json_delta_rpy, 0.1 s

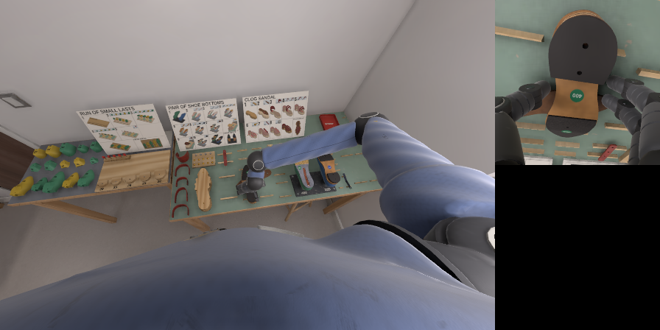R 478 -23 27, 26 7 -96, -24 97 0, 78, tips 0 -50 176, 15 51 178, -15 48 178. Base. Camera 122 -6 943, 49 0 -87, -1 -100 0

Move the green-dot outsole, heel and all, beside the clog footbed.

{"arm": {"position": {"x": 0.0, "y": -0.4, "z": 5.2}, "grip": 0.53, "index": {"index_x": 0.0, "index_y": -1.4, "index_z": 0.5}}}
